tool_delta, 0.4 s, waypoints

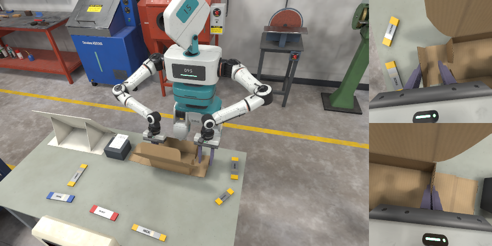R -246 1051 878, -9 96 -28, -95 0 30, 2. L 48 1007 792, -7 98 -19, -95 -1 31, 51. Base. Camera 1869, -5 67 74, 100 7 0

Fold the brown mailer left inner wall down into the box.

R494499511500498499498 L500489500501500500449 B500500500
